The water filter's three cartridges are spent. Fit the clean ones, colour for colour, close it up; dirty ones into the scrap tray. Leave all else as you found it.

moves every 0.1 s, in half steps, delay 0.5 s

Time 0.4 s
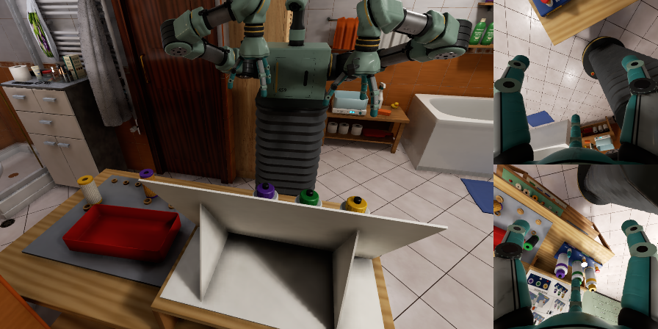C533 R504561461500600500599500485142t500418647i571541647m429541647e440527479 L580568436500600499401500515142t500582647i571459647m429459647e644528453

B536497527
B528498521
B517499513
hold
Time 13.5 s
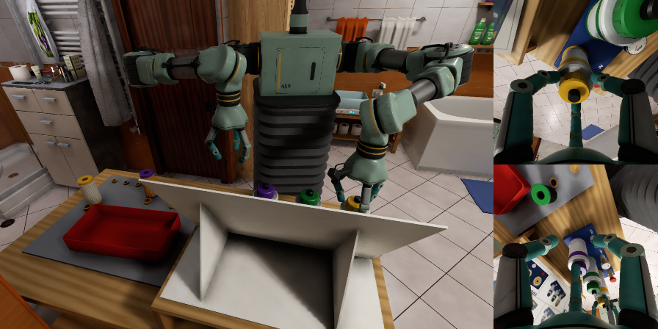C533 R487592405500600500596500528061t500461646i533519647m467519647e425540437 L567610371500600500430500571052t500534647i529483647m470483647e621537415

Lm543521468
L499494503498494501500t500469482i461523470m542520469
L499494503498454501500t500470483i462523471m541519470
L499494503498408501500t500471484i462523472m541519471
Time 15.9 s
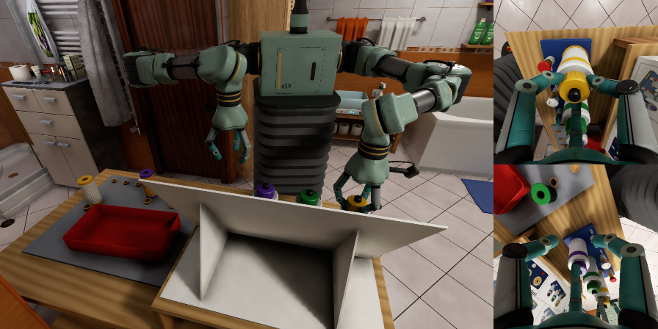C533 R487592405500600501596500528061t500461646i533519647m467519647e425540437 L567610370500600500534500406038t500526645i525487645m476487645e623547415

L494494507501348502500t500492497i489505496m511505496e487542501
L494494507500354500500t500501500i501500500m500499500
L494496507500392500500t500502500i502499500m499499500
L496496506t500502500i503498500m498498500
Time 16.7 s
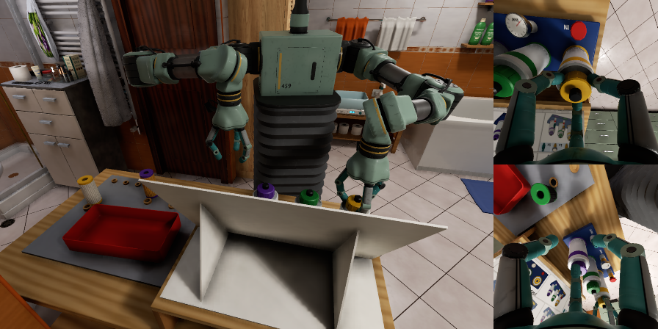C533 R487592405500600500596500528061t500461646i533519647m467519647e425540437 L568610371500600500591500542042t500529646i526487646m473488646e622558415

L503498501500628500500t500503501m499498500
L503498503500644500500i501499500
L503498503500650500500t500499500
L503498503500652500500
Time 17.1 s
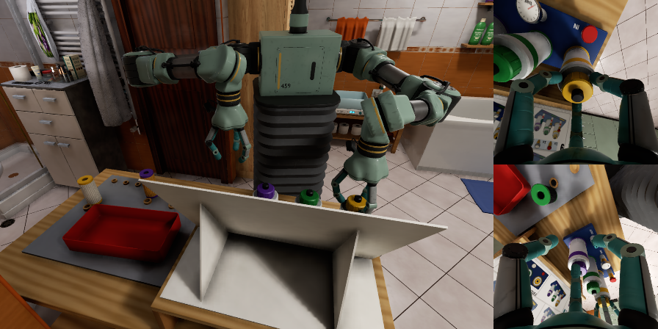C533 R487592405500600500596500528061t500461646i533519647m467519647e425540437 L567609371500600500583500556052t500534646i530484646m470484646e622559415

L503496503500652500500
L503496503500652500500
L503496503500654500500
L502498504500654500500
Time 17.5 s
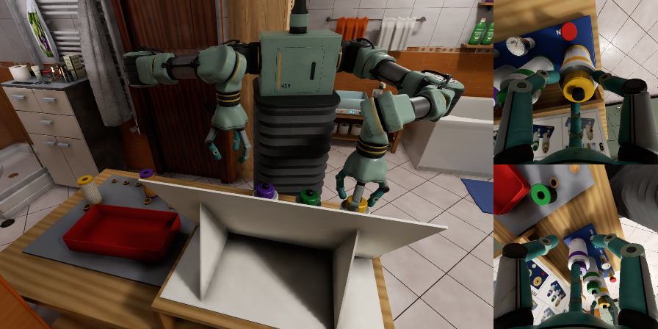C533 R487592405500600500596500528061t500461646i533519647m467519647e425540437 L567610371500600500600500493059t500538647i532482647m467481646e622555415

L502498504500654500500
L502498504500654500500e489482496
L502498504500654500500
L503496501501652502500
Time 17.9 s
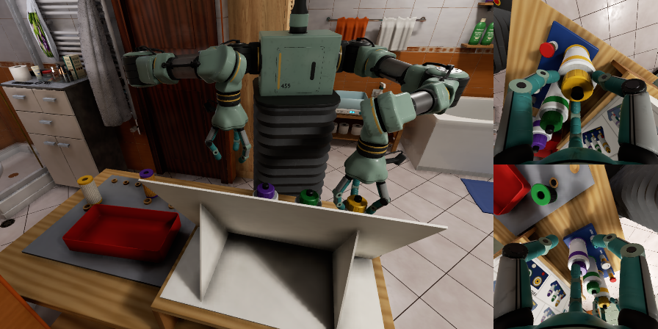C533 R487592405500600500596500528061t500461646i533519647m467519647e425540437 L567610371500600500562500422058t500537647i532482647m467481646e623550415

L503496501500652500500
L503496503500652500500
L502496504500654500500
L502498504500654500500
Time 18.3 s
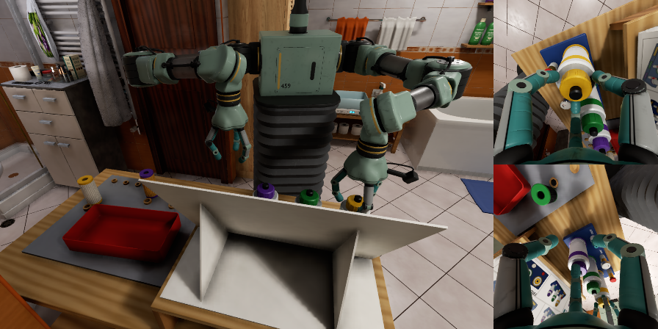C533 R487592405500600500596500528061t500461646i533519647m467519647e425540437 L567610371500600500483500401058t500537647i532482647m467481646e622545415

L501498502500654500500
L502498504500654500500
L502498504500654500500
L503496503500654500500t500495500i496502500m503502500
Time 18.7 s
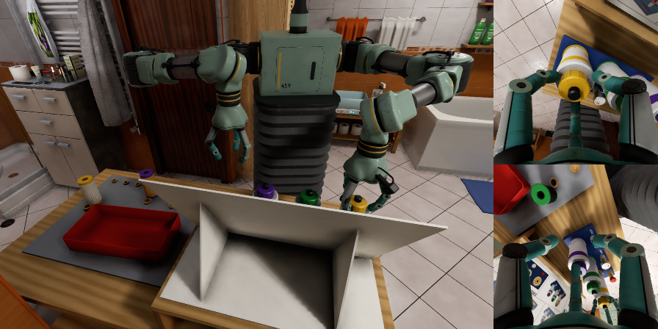C533 R487592405500600500596500528061t500461646i533519647m467519647e425540437 L567609371500600500416500446058t500537647i532482647m467481646e622541415

L502496504503652501500m509506500
L503498503502646499500t500495500i495502500m509505500
L501498502500606500500t500495500i496503500m504502500
L501498502500562500500t500495500i496503500m500499500
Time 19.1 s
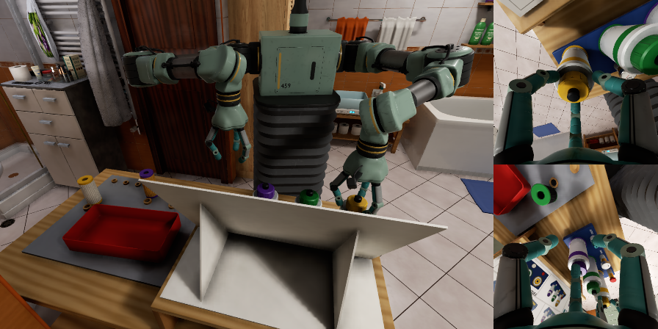C533 R487592405500600500596500528061t500461646i533519647m467519647e425540437 L567610371500600499404501527058t500537647i532482647m467481646e621538415

Lt500497499i496503499m506502498
L501498502500502500500t500487495i482510492m522510491
L501498502500456500500t500477488i470518481m535518480e497516497
L502496504500410500500t500474487i467519479m538519477
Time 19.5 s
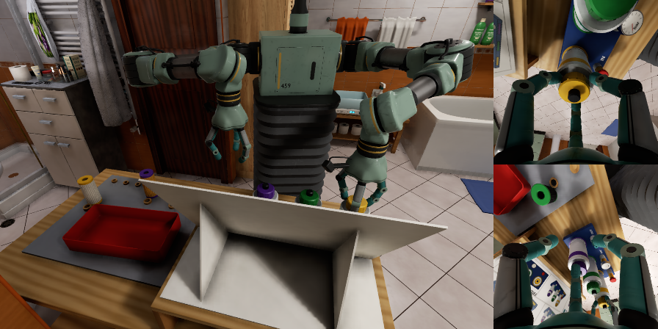C533 R487592405500600500596500528061t500461646i533519647m467519647e425540437 L567610371500600500453500588047t500532647i528484647m473486647e621535415

L499494503498372501500i467518479
L499494503498354501500t500474487i465518477m537520476
L499494503498348501500t500475487m536520476
L500494504500348500500
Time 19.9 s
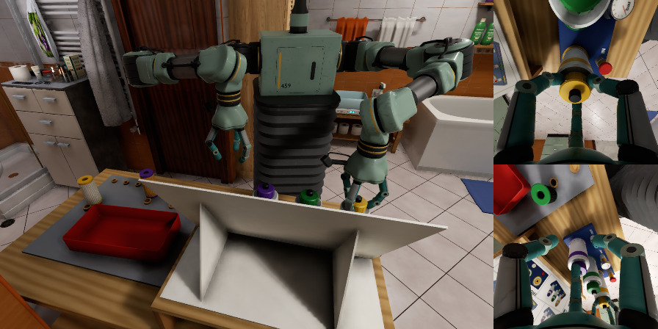C533 R487592405500600500596500528061t500461646i533519647m467519647e425540437 L567610371500600500468500595040t500526646i525486646m473487646e620534415

L502494504500346500500i465517478m535520477
L500494504500346500500
L501494506500346500500
L501494506500346500500e499526498
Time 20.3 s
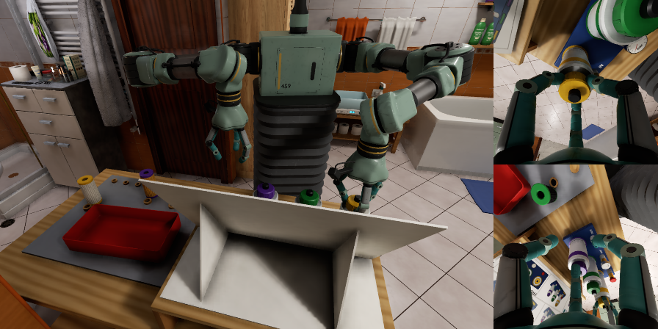C533 R487592405500600500596500528061t500461646i533519647m467519647e425540437 L567610371500600500417500556039t500525645i525487645m475487646e621537415

L501494506500346500500
L501494506500346500500
L501494506500346500500
L499494507499346498500
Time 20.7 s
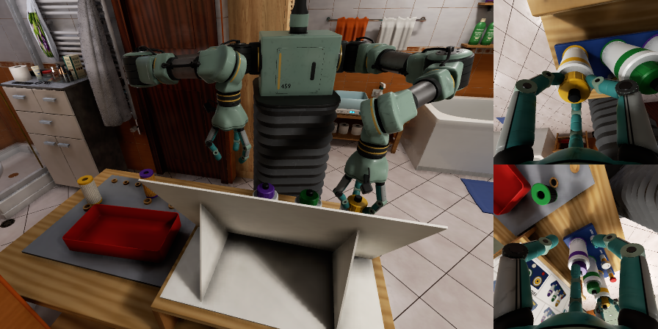C533 R487593405500600501596500528061t500461646i533519647m467519647e425540437 L567610371500600500403500476039t500525645i525487646m475487646e621539415

L499494507500346500500t500476488i464515478m534519478
Re503502497 L500494509500346500500e495534498
L497494508500346500500
L497494508500346500500t500475487m534519477
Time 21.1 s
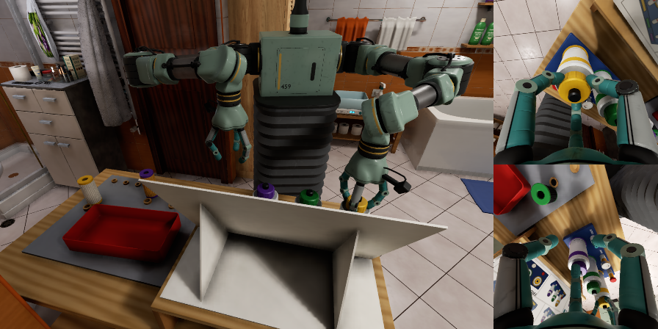C533 R487593405500600501596500528061t500461646i533519647m467519647e425541437 L567610370500600500453500412038t500525645i525487646m475487646e622543415

L497494508500346500500
L497494508500346500500t500474486i463516477m535519476
L497494508500346500500
L494494507500348500500t500479491i471513485m529515484
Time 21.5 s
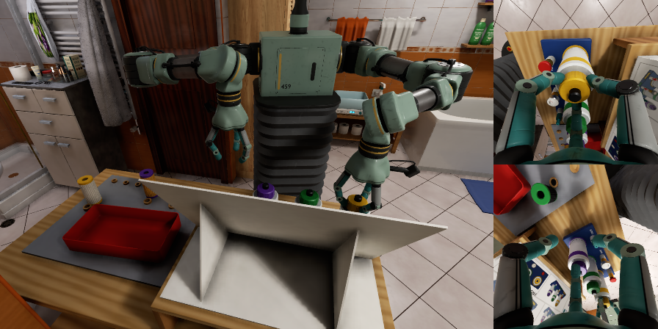C533 R487592405500600500596500528061t500461646i533519647m467519647e425540437 L568609370500600500534500406039t500526645i525488646m475488646e623546415

L494494507500348500500t500493497i489505496m511506496
L496494506501354502500t500501500i501500500m500499500
L496494506501392502500t500502500i502499500m499499500
Lt500502500i503498500m498498500
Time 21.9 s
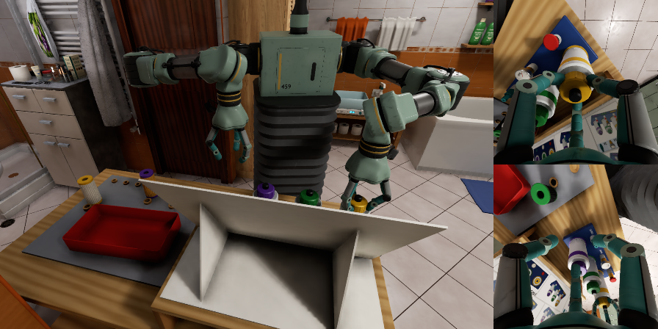C533 R487592405500600500596500528061t500461646i533519647m467519647e425541437 L568609371500600500593500463039t500526645i525488645m475488646e623551415

Lt500502500i504497500m498498500
Lt500505500i505496501m496495500
Lt500506501i504496501m496494500
Lt500506501m498496500
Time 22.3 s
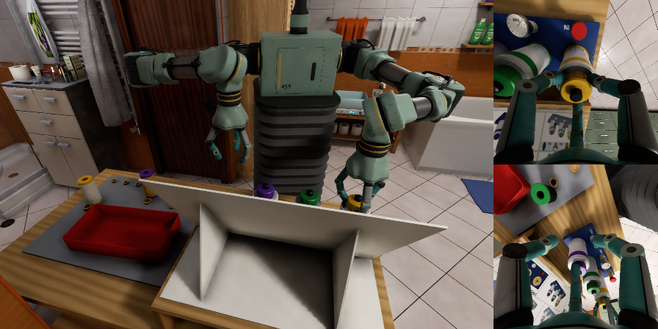C533 R487592405500600500596500528061t500461646i533519647m467519647e425541437 L567609371500600500591500542042t500529646i526488646m473488646e622556415

L503500501500506500500t500502500
L503498501500546500500i501499500
L503498503500590500500t500499500i501499500e494486496
L503496503500626500500
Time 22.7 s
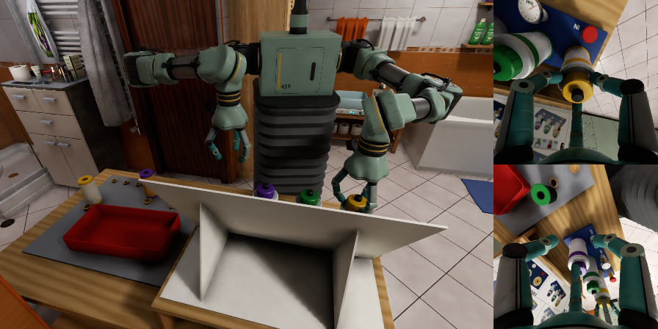C533 R487592405500600500596500528061t500461646i533519647m467519647e425541437 L567609371499600500582501557052t500534646i530485646m469484647e622558415

L502498504500644500500
L502498504500650500500
L501498502500652500500
L503498503500654500500
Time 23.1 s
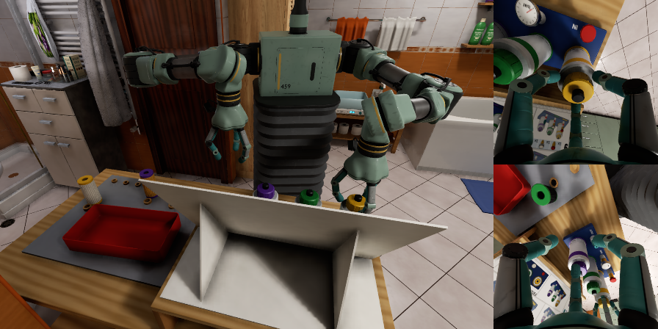C533 R487592405500600500596500528061t500461646i533519647m467519647e425541437 L567609371499600500588500547058t500537646i532482647m468482647e622557415

L503496503501654502500
L503496503501654502500
L503496503501652502500
L503496501500652500500
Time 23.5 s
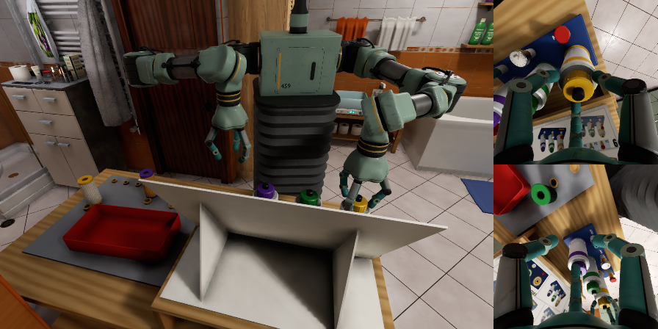C533 R487592405500600500596500528061t500461646i533519647m467519647e425540437 L567609371500600500596500473058t500537647i532482647m468482647e622553415

L501498502500654500500
L501498502498654501500
L502498504501654502500e493486499
L502496504501652502500
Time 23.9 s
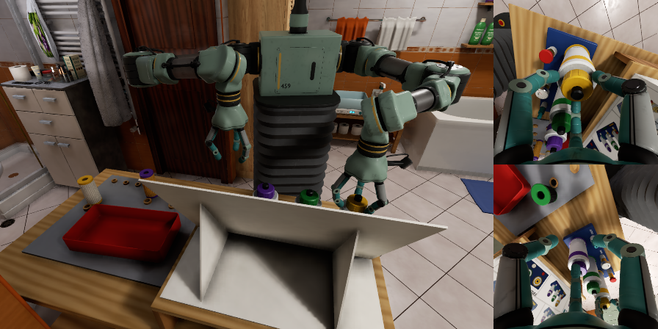C533 R487592405500600500596500528061t500461646i533519647m467519647e425540437 L567609371500600501544501410058t500537647i532482647m468482647e622548415

L502496504501652502500
L503498503500654500500
L502498504498654501500
L502498504500654500500
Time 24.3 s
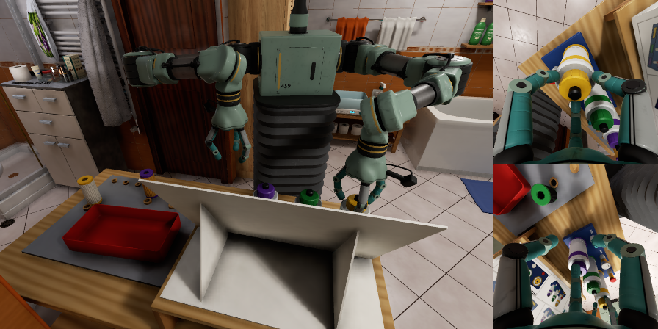C533 R487592405500600500596500528061t500461646i533519647m467519647e425540437 L567609371501600500463500407058t500537647i532482647m468482647e622543414

L502498504501654502500
L501496502501654502500
L503496503501654502500t500496500i496502500m504502500
L503496501500654500500t500488500i490506500m511506500
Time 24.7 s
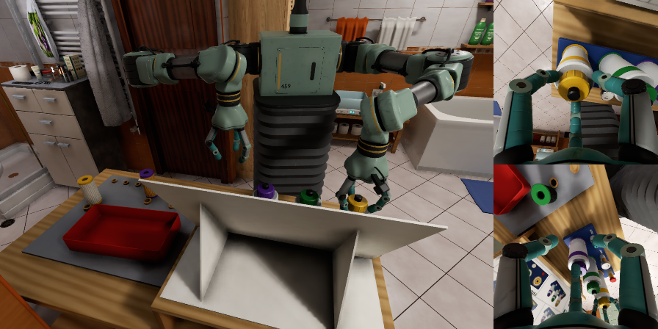C533 R487592405500600500596500528061t500461646i533519647m467519647e425540437 L567609371501600500406501465058t500537647i532482647m468482647e622540415

L503498503500646500500t500491498i488507497m512507497
L502500504500606500500t500498500i498501500m502501500
L502502504500562500500t500497500i496502499m505501499
Lt500482494i478512490m523511490
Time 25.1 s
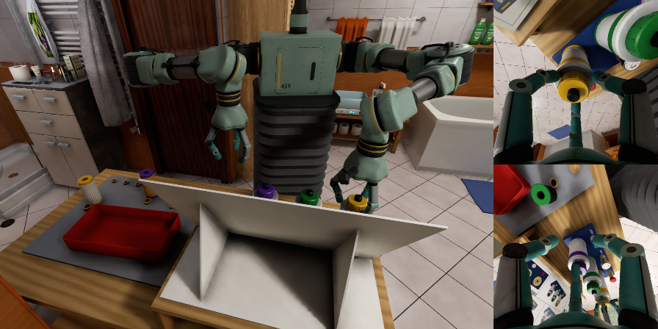C533 R487592405500600500596500528061t500461646i533519647m467519647e425540437 L567609371500600500411500546058t500537647i532482647m468482647e621537415

L501500502500502500500t500469484i463522475m539520475
L501498502500456500500t500465478i458525465m545524465
L501498502500408500500t500466479i458525466m544522466
L501496502498372501500t500467480e501520497
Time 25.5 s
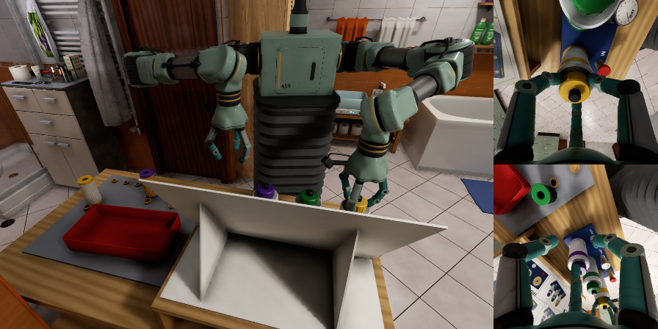C533 R487592405500600500596500528061t500461646i533519647m467519647e425540437 L567609371500600500464500593044t500529646i526485646m473486647e620534415

L501496502498356501500
L501494502498350501500
L501494502500348500500
L502494504500346500500
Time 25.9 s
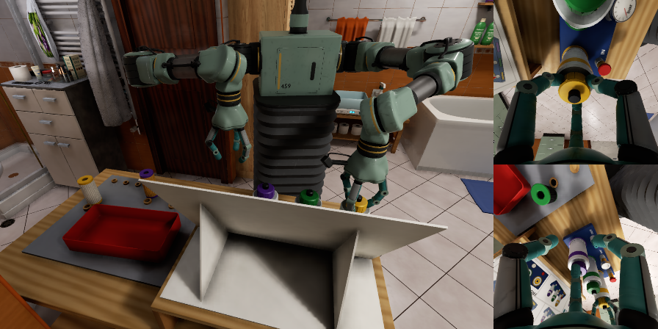C533 R487592405500600500596500528061t500461646i533519647m467519647e425540437 L567609371500600500459500591038t500525645i524486646m475488646e620534415

L502494504500346500500
L502494505500346500500
L502494505500346500500e502528499
L501494506500346500500
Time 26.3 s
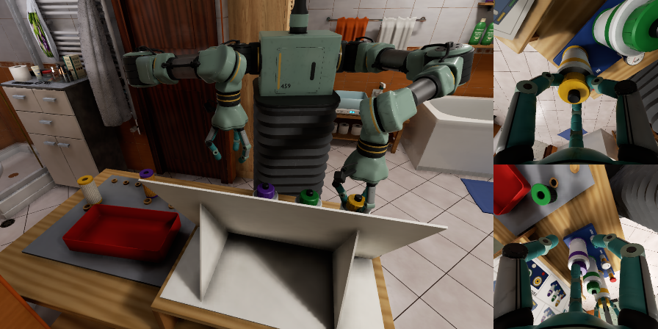C533 R487592405500600500596500528061t500461646i533519647m467519647e425540437 L567609371500600500407500538038t500524645i524486646m475488646e621537415

L501494508500346500500
L501492508500346500500
L501492508500346500500
L500492509500346500500i456522466m541522468
